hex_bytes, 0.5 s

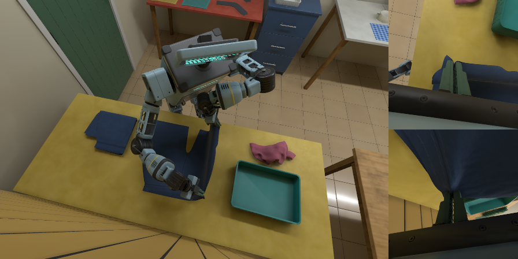R 65 1022 162, 62 77 -17, 36 -8 93, 4. L 163 928 535, 45 88 -11, -24 0 -97, 3. Base. Camera 1126, 2 88 47, 100 -3 0

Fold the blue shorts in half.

800800800800800800FFF800800800800800800FFF758747800
